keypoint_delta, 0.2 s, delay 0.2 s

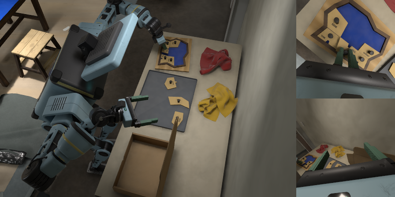R -26 970 632, 93 21 29, 31 -4 -95, 110. L 61 1320 1342, 33 94 8, 27 -1 -96, 15. Base. Camera 2180, -3 82 58, 100 3 0

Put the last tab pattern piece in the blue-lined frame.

R500500500 L502520498499501506501501497 B500500500
